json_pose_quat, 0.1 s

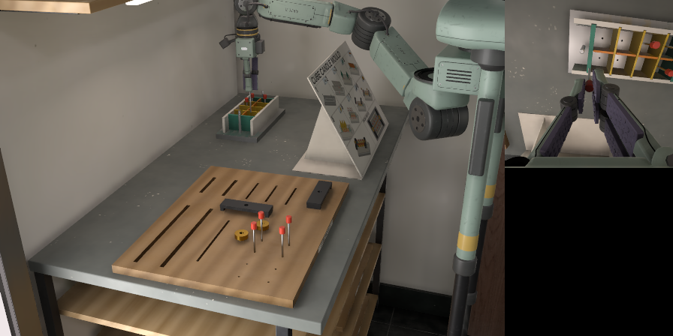R 800 -73 165, -1 0 -100, 25 -97 0, 9. Base. Camera -58 1429 690, 45 -79 -42, -87 -48 -3
{"arm": {"position": [0.800, -0.073, 0.165], "rotation": [0.001, -0.992, -0.124, 0.005], "gripper": 0.009}, "base": [0.000, 0.000, 0.000]}

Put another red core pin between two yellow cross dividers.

{"arm": {"position": [0.800, -0.071, 0.166], "rotation": [0.000, -0.992, -0.124, 0.004], "gripper": 0.000}, "base": [0.017, -0.017, -0.067]}
